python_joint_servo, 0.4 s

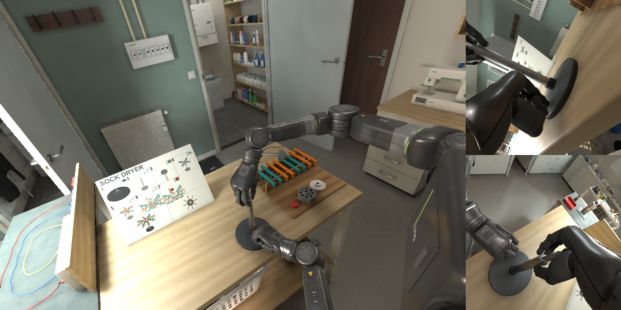R joints 84 33 -85 83 109 -64 -44, 496 -68 198, 0 -1 -100, 4 100 -1, 19, tips 15 30 124, 23 63 125, 6 64 125, -10 40 66, -22 39 60. L joints 14 6 -58 95 -51 -59 45, 458 -30 20, 63 22 -74, -75 41 -52, 0, tips 21 -44 80, 17 -50 125, 6 -43 75, -10 -40 66, -22 -38 60. Torso joints 385. Base. Camera 168 351 758, 55 -62 -56, -81 -57 -15
right.servo_j([1.468, 0.581, -1.479, 1.441, 1.908, -1.109, -0.773])
right.gripper.move(0.019)
right.move_thumb(0.015, 0.030, 0.124)
right.move_index(0.023, 0.063, 0.125)
right.move_middle(0.006, 0.064, 0.125)
right.move_ring(-0.010, 0.040, 0.066)
right.move_little(-0.022, 0.039, 0.060)
left.servo_j([0.244, 0.105, -1.017, 1.654, -0.891, -1.029, 0.778])
left.gripper.move(0.000)
left.move_thumb(0.021, -0.044, 0.080)
left.move_index(0.017, -0.050, 0.125)
left.move_middle(0.006, -0.043, 0.075)
left.move_ring(-0.010, -0.040, 0.066)
left.move_little(-0.022, -0.038, 0.060)
torso.move(0.385)
base.move(0.000, 0.000, 0.000)

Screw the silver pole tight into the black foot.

right.servo_j([1.616, 0.670, -1.705, 1.748, 1.404, -0.831, 0.295])
right.gripper.move(0.000)
right.move_thumb(0.020, 0.068, 0.106)
right.move_index(0.021, 0.046, 0.119)
right.move_middle(0.005, 0.046, 0.116)
right.move_ring(-0.010, 0.040, 0.061)
right.move_little(-0.021, 0.039, 0.056)
left.servo_j([0.244, 0.106, -1.015, 1.629, -0.886, -1.022, 0.788])
left.move_thumb(0.021, -0.045, 0.080)
left.move_index(0.017, -0.051, 0.124)
left.move_middle(0.006, -0.043, 0.076)
torso.move(0.386)
